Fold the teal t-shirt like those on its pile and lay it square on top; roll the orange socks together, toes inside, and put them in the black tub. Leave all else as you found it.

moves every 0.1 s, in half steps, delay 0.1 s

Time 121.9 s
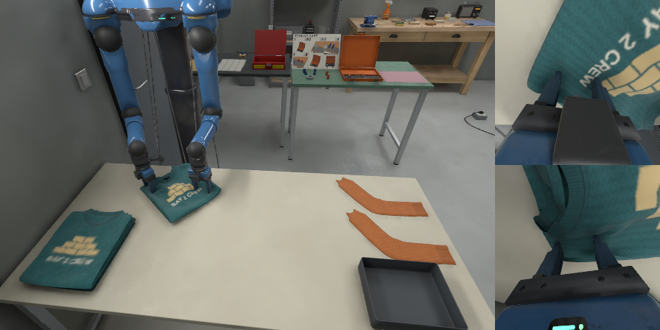C538 R379723498500600500569499428058e349661571 L444723492500600501405500532059e454661571

R502504546502528500500 L488504481500528500500
R504504546500528500500 L486502483500528500500
R504504544500528500500 L486504483500528500500
R506504544502528500500 L484504483500526502500
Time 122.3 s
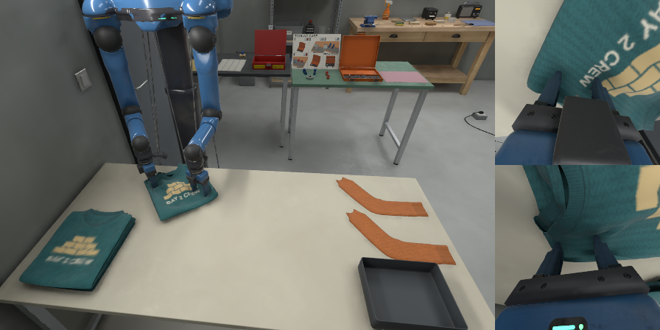C538 R380723507500600499552499415058e346662579 L441723488500600500414500552059e453662567

R508504541502528500500 L484504483500526502500
R510504539502526500500 L483504486500526500500
R509504537502524500500 L483504487500526500500
R509504535500524500500 L483504487500524502500
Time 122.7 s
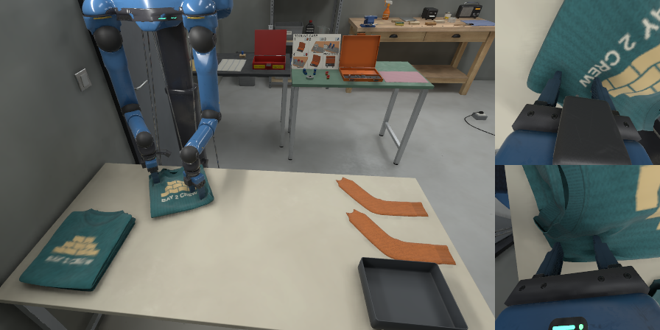C538 R382723516500600499534500406058e342661585 L438723485501600500426500567059e453662563

R511504533500524500500 L481504488500522502500
R513504531502522500500 L481504490500522500500
R513504529502520500500 L481504492500522500500
R512504527502520500500 L483504491502520502500
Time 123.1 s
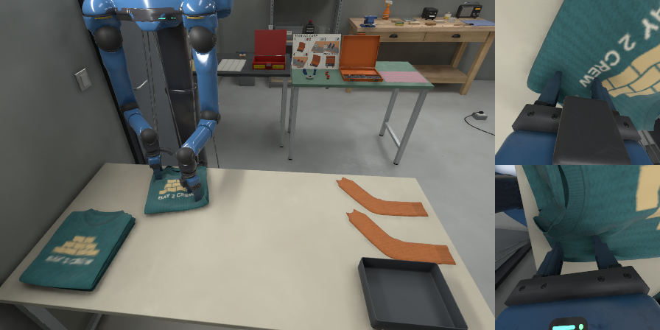C538 R384723523500600499518500402058e339661588 L434723482501600500439500579059e452661560

R510504523500518498500 L483504491502518502500
R510502521500516498500 L483504493500516500500
R510504519502516500500 L484504495500514500500
R512504517502514500500 L486504497500514502500
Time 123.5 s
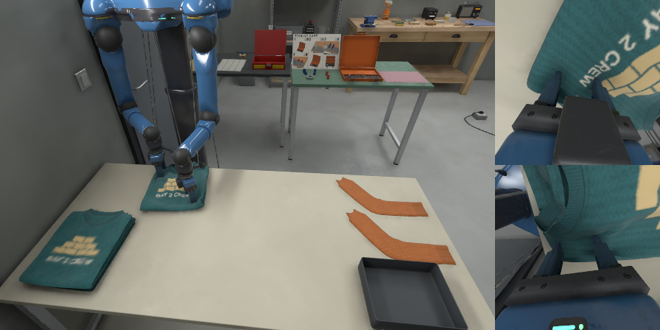C538 R386723527500600499505499400058e337660590 L431723480501600500450500586059e451661558

R511502515500512500500 L488504497500512502500
R509504513500510500500 L490504497502510500500
R507504511502508500500 L490504497502508500500
R505502508502506500500 L492504499500506502500
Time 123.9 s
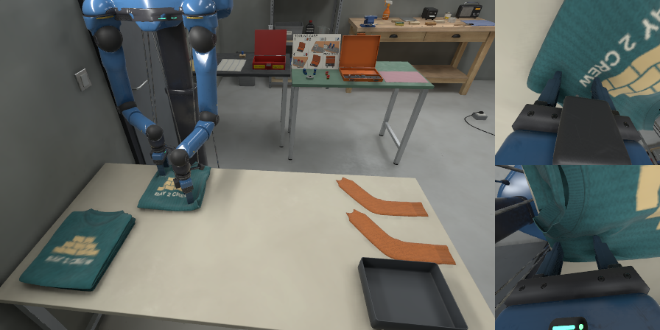C538 R388723530500600499496499400058e335660590 L429723480501600500457500590059e450661556

R502502504
hold
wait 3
B499500500
B490500500
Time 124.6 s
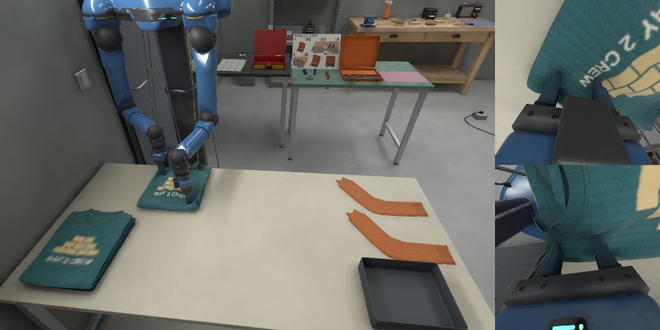C538 R389723531500600500494500400058e335660590 L428723479500600500459500591059e450661556

B477500500
R501502506 B468500500
B470500500
L501504512502500500500 B482500499
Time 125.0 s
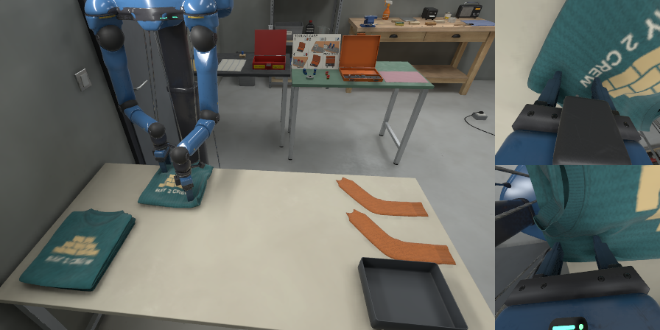C538 R390723538500600500494500400058e336660598 L429723486500600500459500591059e451661564

L500506500
hold
hold
hold
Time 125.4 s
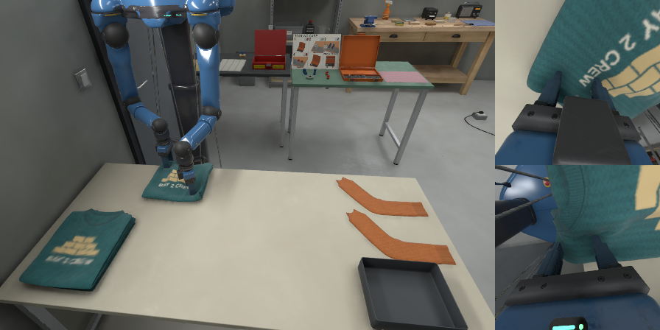C538 R390723544500600500494499400058e337660603 L429723493500600500459500591059e452661569

hold
hold
hold
hold
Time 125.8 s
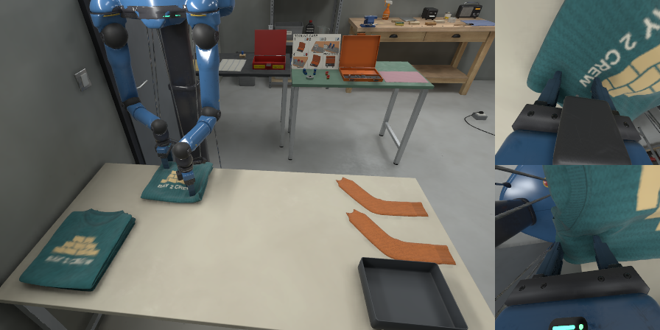C538 R390723544500600499494499400058e337660603 L429723492500600500459500591059e452661568

hold
R500500500 L500500500500500500500
hold
hold
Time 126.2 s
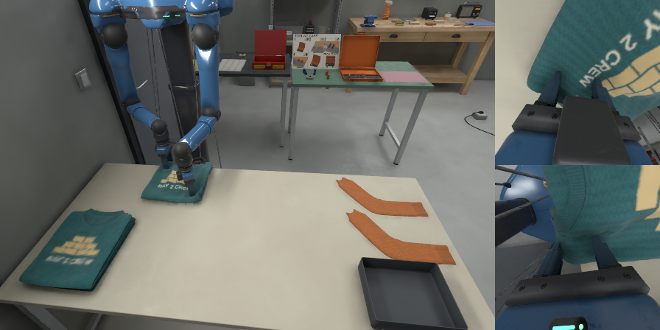C538 R390723544500600500494500400058e337660603 L429723492500600500459500591059e452661568

hold
hold
L500502500
hold
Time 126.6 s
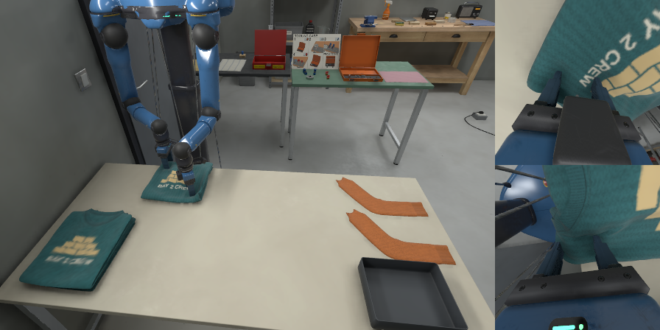C538 R390723544500600500494500400058e337660603 L429723492500600500459500591059e452661568

hold
hold
R500474496496500500503 L500484500496502500503
R499448492492500501505 L502464500492502501500
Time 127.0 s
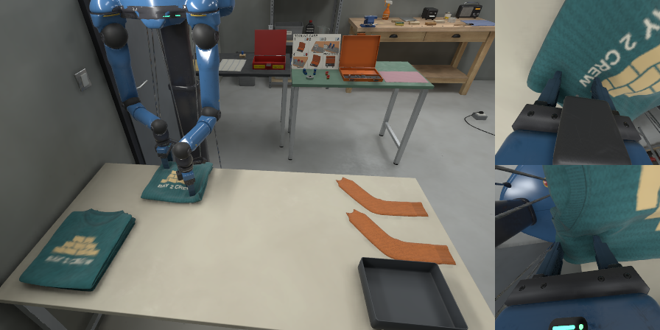C538 R390723544500600500494500400058e337660603 L429723492500600500459500591059e452661568

R497442490490500501500 L502456498490502501500
R497448488488500501507 L502456498488504501505
R498452480482502502500 L502458498484506501500
R497456470480502502500 L502460496482508500500
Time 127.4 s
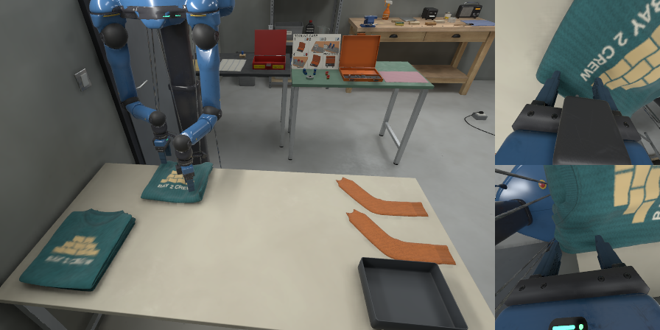C538 R390712541499600492494492401065e335660604 L430714492500600493461507592064e453661572

R497460462478500504500 L501462494480512500500
R496462454476502504505 L501462490478512498504
R495462446476502502500 L501460488476512498500
R493464442476502502500 L501460486474512498503
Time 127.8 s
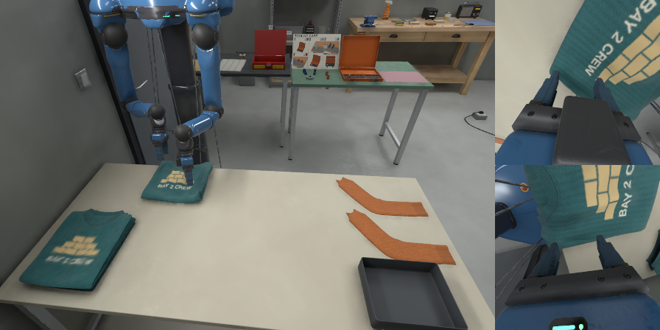C538 R389702533497597476493476403070e335660603 L430706490499597478469521593068e455662579

R492466438474502502500 L503464488474512498500
R490468437474502502505 L503464486476514498500
R492470438474502502500 L501466484476514498500
R493472440472500505500 L501468484474512498504
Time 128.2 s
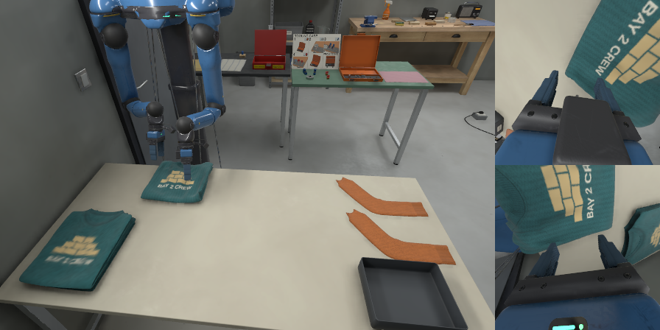C538 R387695520495591458492458410075e338660602 L430697487497591459478539590071e457661585

R493472442470500505500 L501468484472512499500
R493472446468502503504 L503470486472512499500
R493474450468502503500 L503472486470510497500
R494478452468500503500 L501474486465508493505
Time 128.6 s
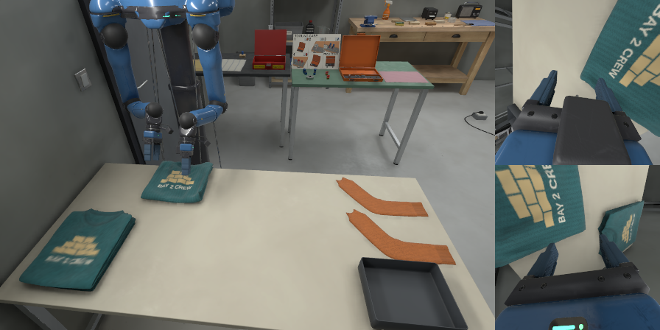C538 R386689507492579440493439421079e339661601 L431690484493581442487557581075e459660592

R494480452468500503500 L501476486463508493500
R494480454468502501503 L501478486465508495500
R496480456468502501500 L501478486467508493500
R496484456470500503500 L499480488467508493503
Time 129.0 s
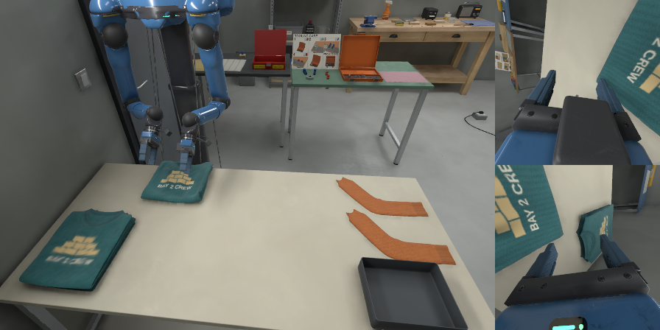C538 R384684497490563423493422438082e338661601 L431685480492564424494576564080e462658600

R496486458472500503500 L499484488469508495500
R494486460472502503503 L501484488471508495500
R495488462474502502500 L501486488471506495500
R497490466478500502500 L501488490476506496500
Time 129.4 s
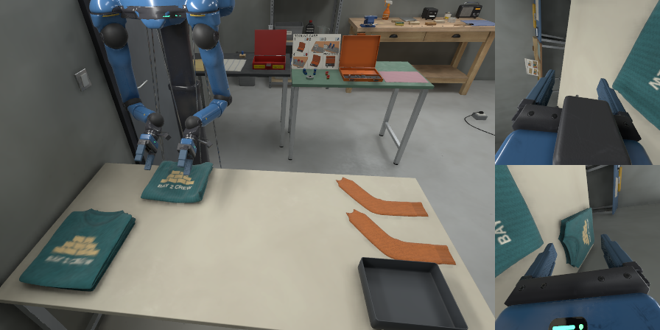C538 R383681487488544411495410456085e339661601 L431681478489545411502589545083e464657605

R498494480486500501500 L499494494486504497500
L500496498
hold
hold
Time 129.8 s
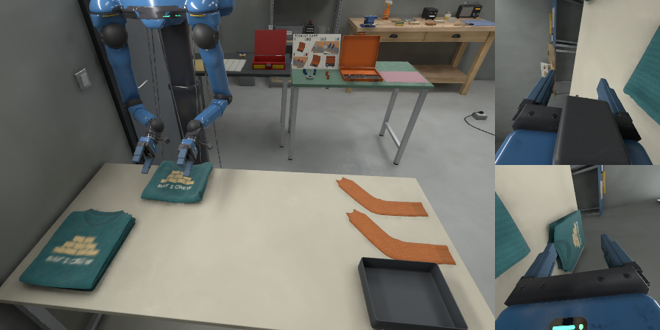C538 R383679482487534407496406466085e340661600 L431679476488534407505594534083e465656606

hold
hold
B495500500
B483500500
B468501500
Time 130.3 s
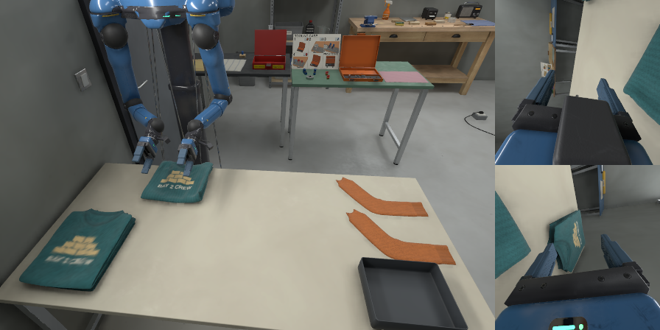C538 R383680483487534407496406466085e340661601 L431679476488535407505594534083e465656607

B457501500
B454500500
B459500500
B472501500
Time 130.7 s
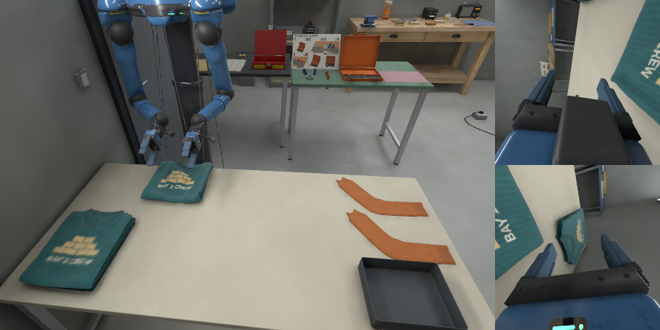C538 R385679500487534407496406466085e343661617 L433679494488535407505594534083e467656623

hold
B500500500
B501500500
B498500500
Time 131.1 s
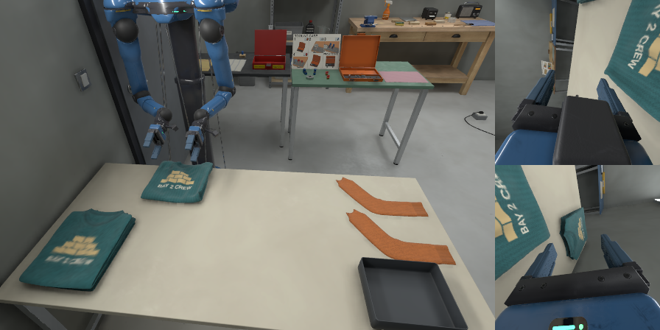C538 R386679508487534407496406466085e344661624 L434679501488534407505594534083e468656631

B496500500
B495500500
B494500500
B494500500
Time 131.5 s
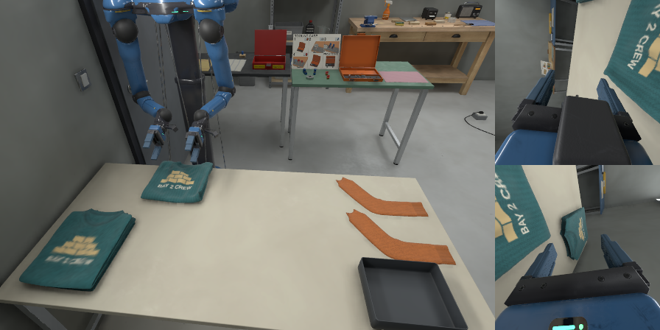C538 R386679509487534407496406466085e344661625 L434679502488534407505594534083e468656632

B494500500
B493500500
B492500500
B491500500
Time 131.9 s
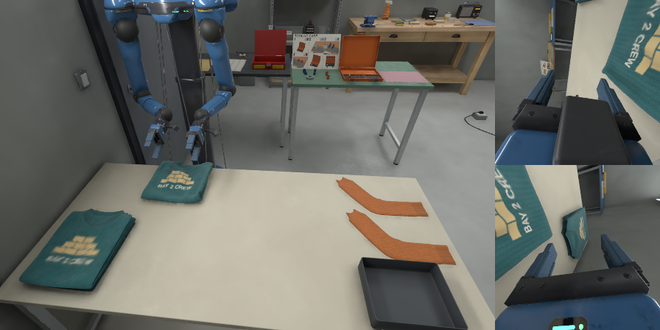C538 R386680510487535407496406466085e344661628 L435680504488535407505594534083e469656635

B491500500
B490500500
B490500500
B490500500
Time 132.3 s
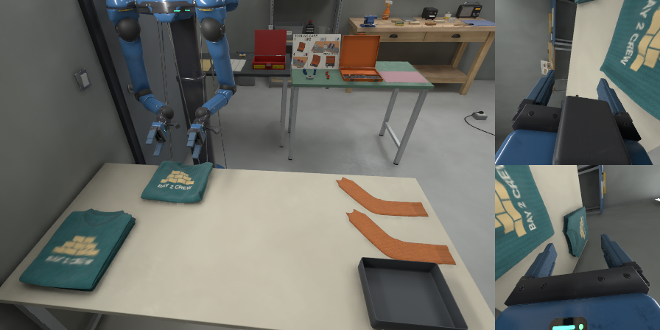C538 R387679515487534407496406466085e345661632 L435679509488535407505594534083e469656639

B490500500
B490500500
B489500500
B489501500
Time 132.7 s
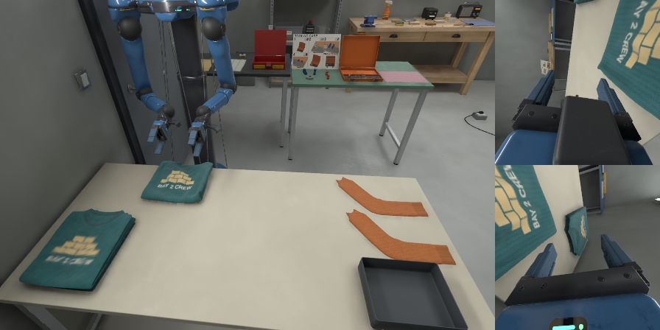C538 R388679520487534407496406466085e345661637 L436679513488535407505594534083e470656643

B489501500
B490500500
B490500500
B490500500
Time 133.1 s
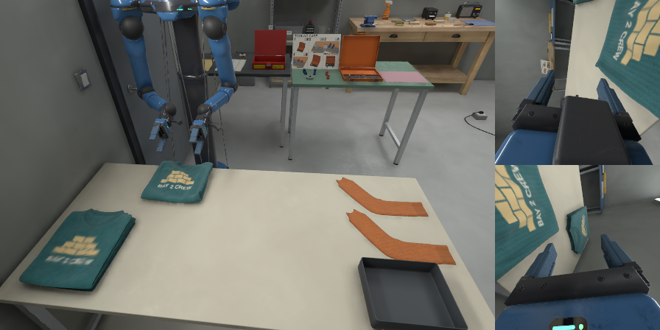C538 R388679524487534407496406466085e346661642 L437679518488535407505594534083e470656648

B491500500
B491500500
B492500500
B492500500
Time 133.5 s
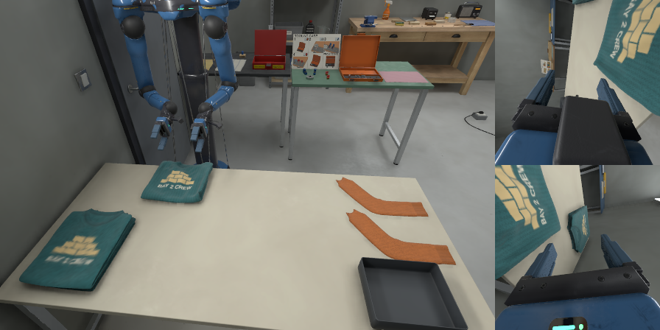C538 R389679528487534407496406466085e347661646 L437679522488535407505594534083e471656652

B493500500
B494500500
B495500500
B495500500
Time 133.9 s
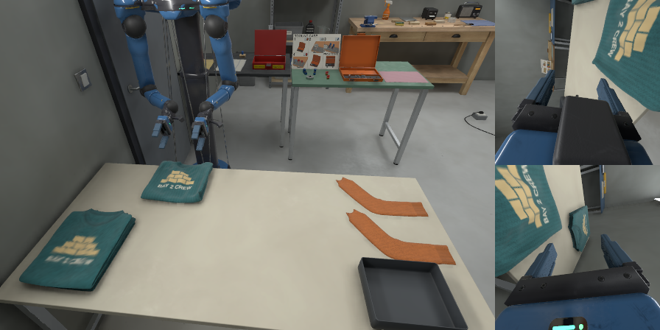C538 R389679531487534407496406466085e347661649 L437679525488535407505594534083e471656655

B496500500
B497500500
hold
hold
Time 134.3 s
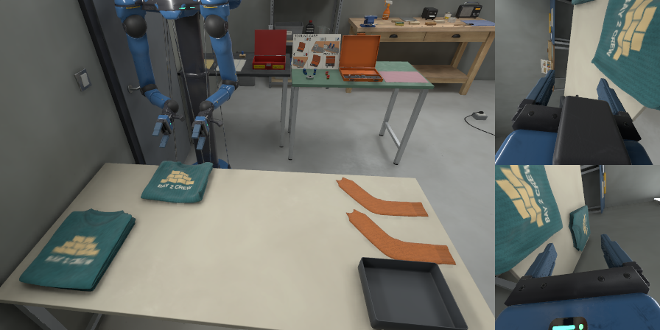C538 R389679533487534407496406466085e347661650 L438679527488535407505594534083e472656657

hold
hold
hold
hold
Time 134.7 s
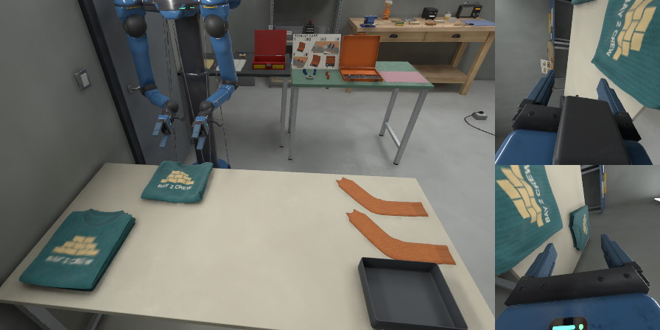C538 R389679533487534407496406466085e347661651 L438679527488535407505594534083e472656657

hold
hold
hold
hold
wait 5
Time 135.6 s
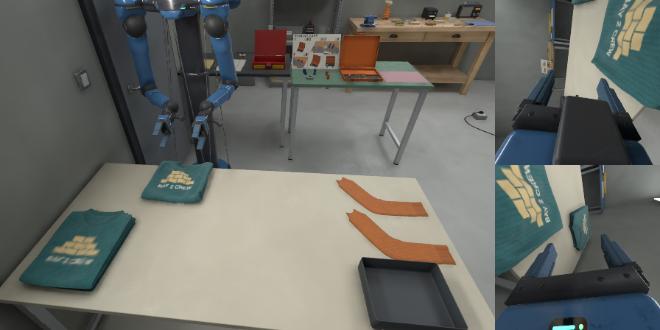C538 R389679533487534407496406466085e347661651 L438679527488535407505594534083e472656657

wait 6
B500501500
B500508500
B500519500
B500528499
B500529499
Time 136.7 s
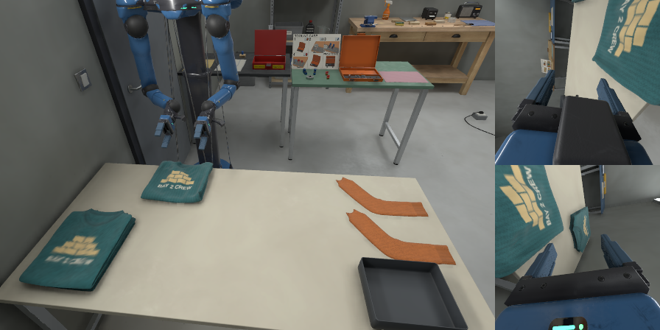C538 R394679533488534407495406466085e351661650 L442679526488535407506594534083e475656656

B500520500
B498508500
B488503500
B474506499
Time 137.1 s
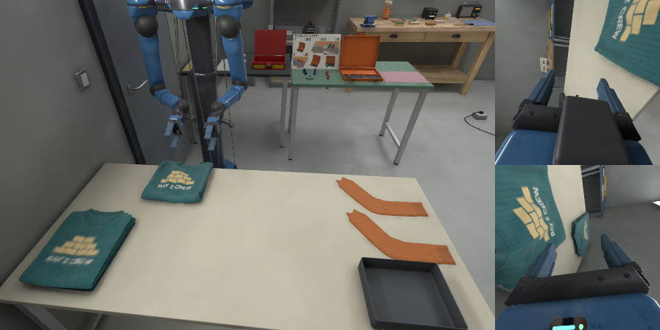C538 R404679532487534407496406466085e360661649 L452680525487535407504594535083e484656655

B460510499
B451514499
B448516500
B450515500
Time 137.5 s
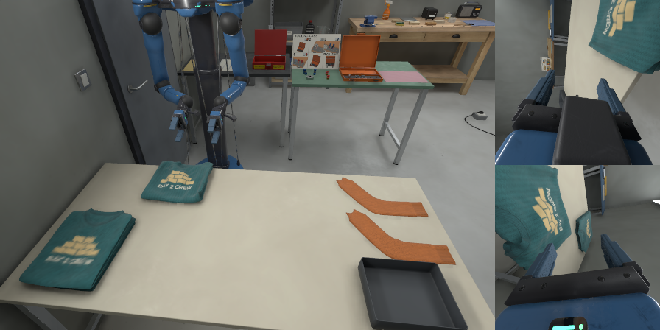C538 R408679550487534407496406466085e366661665 L457679543487535407505594534083e490656670

B458512500
B469508499
B484504499
hold
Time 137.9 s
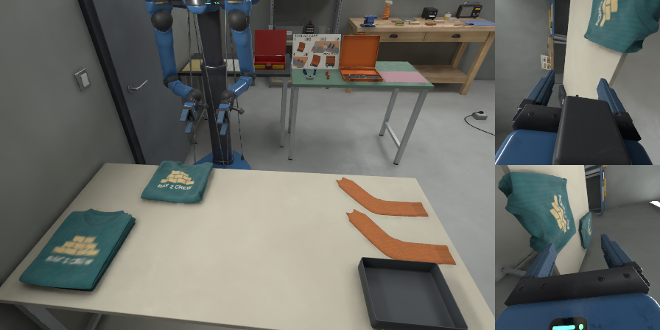C538 R416679567487534407496406466085e374661683 L464679560487534407505594534083e498656688

hold
hold
hold
hold
